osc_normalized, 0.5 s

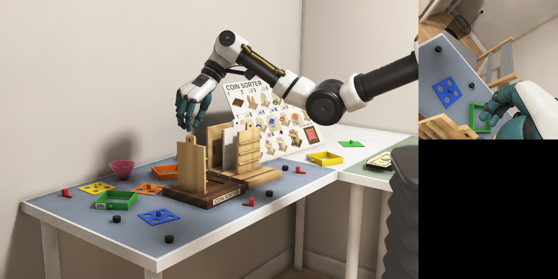R 644 -335 215, 25 -8 -97, 46 89 4, 21, tips 15 29 124, 24 64 125, 6 65 125, -10 41 65, -21 40 59. Base. Camera 339 992 516, 18 -95 -24, -98 -19 -1

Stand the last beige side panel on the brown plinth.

[-0.025, -0.036, 0.017, 0.030, 0.015, -0.069, 0.57, 0.000, 0.000, 0.000, 0.000, 0.000, 0.000, 0.000, 0.000, 0.000, 0.000, -0.007, 0.003, -0.003, -0.007, 0.005, 0.000, 0.000, 0.000]
